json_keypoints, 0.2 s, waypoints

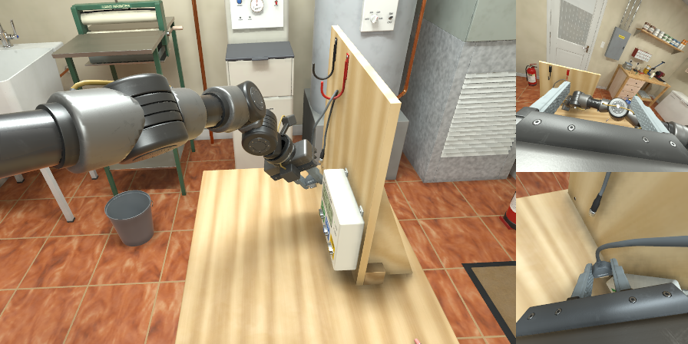R 805 -159 96, 59 -18 -79, 48 -70 52, 31. L 437 60 611, 59 -79 -17, -78 -61 13, 110. Camera 295 -626 619, 49 65 -59, 78 -62 -4
{"right": {"points": [734.0, -137.8, 190.3, 792.3, -141.6, 82.5, 816.9, -177.3, 109.0]}, "left": {"points": [366.6, 154.7, 631.1, 386.1, 20.1, 619.5, 488.0, 99.1, 602.6]}}

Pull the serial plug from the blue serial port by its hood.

{"right": {"points": [733.8, -138.1, 189.8, 799.4, -152.8, 89.9, 809.1, -166.8, 100.4]}, "left": {"points": [366.7, 154.6, 631.1, 386.3, 20.1, 619.5, 488.1, 99.1, 602.6]}}
